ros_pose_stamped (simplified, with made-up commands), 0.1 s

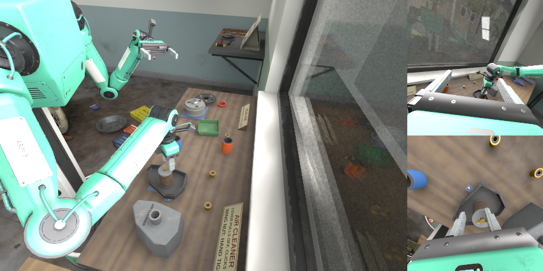R 442 -230 836, -1 0 -100, 39 -92 -1, 45. L 449 105 1117, 44 -90 -7, -89 -44 14, 110. Camera 478 -768 1414, 13 75 -64, 99 -15 2
right_pose: {position: {x: 0.4419, y: -0.2301, z: 0.8356}, orientation: {x: -0.980, y: -0.198, z: 0.005, w: 0.002}}
right_gripper: {position: 0.0454}
left_pose: {position: {x: 0.4493, y: 0.1046, z: 1.1172}, orientation: {x: 0.647, y: -0.343, z: 0.550, w: 0.402}}
left_gripper: {position: 0.1100}

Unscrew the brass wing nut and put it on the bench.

right_pose: {position: {x: 0.4330, y: -0.2105, z: 0.8357}, orientation: {x: -0.980, y: -0.197, z: 0.004, w: 0.002}}
left_pose: {position: {x: 0.4490, y: 0.1047, z: 1.1174}, orientation: {x: 0.646, y: -0.343, z: 0.550, w: 0.402}}
